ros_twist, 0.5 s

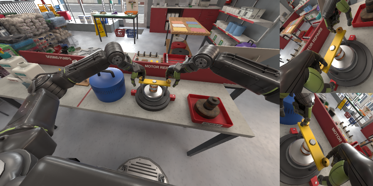R 540 -85 165, 0 0 -100, 81 58 0, 30, tips 15 16 125, 15 81 125, 6 43 74, -10 41 66, -22 39 59. L 505 99 165, 0 -1 -100, -81 58 -1, 31, tips 15 -16 124, 16 -81 126, 6 -44 74, -10 -40 66, -22 -39 60. Base. Camera 102 13 522, 66 13 -74, 19 -98 0

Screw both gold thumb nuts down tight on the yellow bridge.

right_twist: {linear: {x: -0.055, y: -0.041, z: 0.001}, angular: {x: 0.00, y: 0.00, z: 0.00}}
right_gripper: {position: 0.027}
right_thumb: {thumb_x: 0.000, thumb_y: 0.000, thumb_z: 0.000}
right_index: {index_x: 0.001, index_y: -0.010, index_z: 0.000}
right_middle: {middle_x: 0.000, middle_y: 0.000, middle_z: 0.000}
right_ring: {ring_x: 0.000, ring_y: 0.000, ring_z: 0.000}
right_little: {little_x: 0.000, little_y: 0.000, little_z: 0.000}
left_twist: {linear: {x: 0.059, y: 0.029, z: -0.001}, angular: {x: 0.00, y: 0.00, z: 0.00}}
left_gripper: {position: 0.028}
left_thumb: {thumb_x: 0.000, thumb_y: 0.000, thumb_z: 0.000}
left_index: {index_x: 0.000, index_y: -0.001, index_z: -0.001}
left_middle: {middle_x: 0.000, middle_y: 0.000, middle_z: 0.000}
left_ring: {ring_x: 0.000, ring_y: 0.000, ring_z: 0.000}
left_little: {little_x: 0.000, little_y: 0.000, little_z: 0.000}
cmd_vel: {linear: {x: 0.000, y: 0.000}, angular: {z: 0.000}}
